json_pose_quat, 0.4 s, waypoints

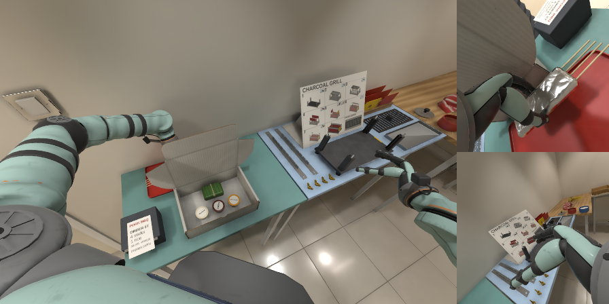R 477 -276 292, 59 69 -43, 77 -64 2, 81, tips 13 -10 103, 18 89 104, 3 90 105. L 431 335 87, 17 1 -99, 72 69 13, 49, tips 12 -8 104, 18 -70 105, 3 -70 105. Base. Head 16 49. Camera 73 21 692, 62 18 -76, 28 -96 0
{"right": {"position": [0.477, -0.276, 0.292], "rotation": [0.219, -0.763, -0.363, -0.488], "gripper": 0.081, "thumb": [0.013, -0.010, 0.103], "index": [0.018, 0.089, 0.104], "middle": [0.003, 0.090, 0.105]}, "left": {"position": [0.431, 0.335, 0.087], "rotation": [0.074, 0.395, 0.915, 0.038], "gripper": 0.049, "thumb": [0.012, -0.008, 0.104], "index": [0.018, -0.070, 0.105], "middle": [0.003, -0.070, 0.105]}, "base": [0.000, 0.000, 0.000], "head": [0.281, 0.854]}

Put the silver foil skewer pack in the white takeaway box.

{"right": {"position": [0.476, -0.276, 0.293]}, "left": {"position": [0.407, 0.374, 0.189], "rotation": [0.077, 0.183, 0.978, 0.063], "gripper": 0.035, "thumb": [0.013, -0.019, 0.104], "index": [0.018, -0.063, 0.104], "middle": [0.003, -0.067, 0.104]}, "head": [0.281, 0.853]}
